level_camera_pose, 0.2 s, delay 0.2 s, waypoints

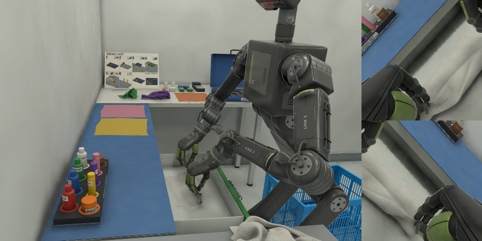R 56 562 1111, 1 100 1, -91 1 -40, 0, tips 16 43 122, 21 56 125, 4 57 124, -13 53 122, -27 56 109. L 85 564 928, 0 100 0, 100 0 -7, 0, tips 16 -40 123, 21 -53 125, 4 -52 125, -13 -48 122, -28 -50 109. Base. Camera 1321, 2 32 95, 100 -5 0
R514640528501600501409501460000t500500500i500500500m500500500r500500500l500500500 L521641482500600500600500493000t500500500i500500500m500500500r500500500l500500500 B500500500

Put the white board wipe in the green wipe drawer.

R518644528501600500409501460000t500502499i499496498m500499500l499501500 L525644482499600500600501493001t501495498i500504498m500501499
